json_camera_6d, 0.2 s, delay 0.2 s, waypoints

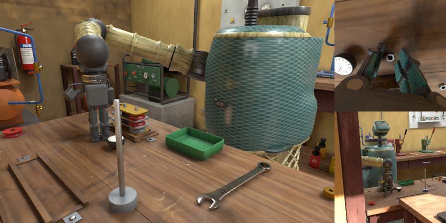R -200 61 656, 0 95 30, -37 -28 89, 34. Camera 1075, 0 -95 -30
{"arm": {"position": [-0.200, 0.061, 0.656], "rotation": [-0.930, 0.106, -0.351, -0.367, -0.281, 0.887], "gripper": 0.034}}

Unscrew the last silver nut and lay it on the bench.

{"arm": {"position": [-0.200, 0.029, 0.646], "rotation": [-0.985, 0.046, -0.167, -0.173, -0.297, 0.939], "gripper": 0.034}}
